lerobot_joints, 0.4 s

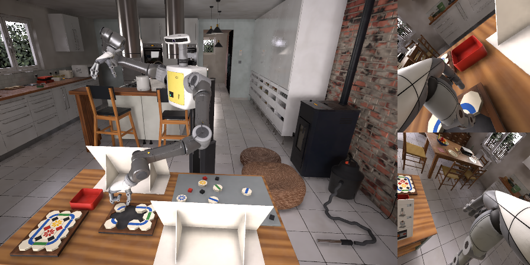R joints 95 59 -48 107 -101 102 -114, 550 -120 1444, 0 0 -100, 100 0 0, 104, tips 9 -10 133, 25 112 135, 7 113 135, -11 113 131. L joints 28 46 -32 75 73 -45 -28, 692 387 902, 6 -5 -100, -79 60 -7, 37, tips 13 -14 134, 16 -88 136, 7 -47 80, -11 -43 71. Torso joints 915. Base. Camera 893 1291 1609, -56 -74 -37, -80 60 1
{"right_j1.pos": 94.6, "right_j2.pos": 59.0, "right_j3.pos": -48.2, "right_j4.pos": 107.5, "right_j5.pos": -101.4, "right_j6.pos": 102.0, "right_j7.pos": -114.5, "right_grip.pos": 100, "right_thumb_x.pos": 8.8, "right_thumb_y.pos": -10.0, "right_thumb_z.pos": 133.1, "right_index_x.pos": 24.9, "right_index_y.pos": 112.2, "right_index_z.pos": 134.9, "right_middle_x.pos": 6.5, "right_middle_y.pos": 112.7, "right_middle_z.pos": 135.3, "right_ring_x.pos": -11.4, "right_ring_y.pos": 113.1, "right_ring_z.pos": 131.4, "left_j1.pos": 28.2, "left_j2.pos": 46.5, "left_j3.pos": -32.3, "left_j4.pos": 75.3, "left_j5.pos": 72.8, "left_j6.pos": -44.5, "left_j7.pos": -28.2, "left_grip.pos": 36, "left_thumb_x.pos": 12.6, "left_thumb_y.pos": -14.3, "left_thumb_z.pos": 134.2, "left_index_x.pos": 16.2, "left_index_y.pos": -87.6, "left_index_z.pos": 136.0, "left_middle_x.pos": 7.0, "left_middle_y.pos": -47.3, "left_middle_z.pos": 79.8, "left_ring_x.pos": -10.7, "left_ring_y.pos": -43.3, "left_ring_z.pos": 70.9, "t1.pos": 915.0, "forward.pos": 0.0, "left.pos": 0.0, "turn_left.pos": 0.0}

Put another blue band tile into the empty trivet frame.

{"right_j1.pos": 94.6, "right_j2.pos": 59.0, "right_j3.pos": -48.2, "right_j4.pos": 107.5, "right_j5.pos": -101.4, "right_j6.pos": 102.0, "right_j7.pos": -114.5, "right_grip.pos": 100, "right_thumb_x.pos": 8.8, "right_thumb_y.pos": -9.9, "right_thumb_z.pos": 133.1, "right_index_x.pos": 24.9, "right_index_y.pos": 112.2, "right_index_z.pos": 134.9, "right_middle_x.pos": 6.5, "right_middle_y.pos": 112.7, "right_middle_z.pos": 135.4, "right_ring_x.pos": -11.4, "right_ring_y.pos": 113.0, "right_ring_z.pos": 131.4, "left_j1.pos": 22.1, "left_j2.pos": 54.6, "left_j3.pos": -28.5, "left_j4.pos": 82.6, "left_j5.pos": 86.1, "left_j6.pos": -50.6, "left_j7.pos": -44.0, "left_grip.pos": 36, "left_thumb_x.pos": 12.3, "left_thumb_y.pos": -14.3, "left_thumb_z.pos": 134.1, "left_index_x.pos": 16.2, "left_index_y.pos": -87.5, "left_index_z.pos": 136.0, "left_middle_x.pos": 7.0, "left_middle_y.pos": -47.3, "left_middle_z.pos": 80.1, "left_ring_x.pos": -10.7, "left_ring_y.pos": -43.3, "left_ring_z.pos": 71.0, "t1.pos": 914.9, "forward.pos": 0.0, "left.pos": 0.0, "turn_left.pos": 0.0}
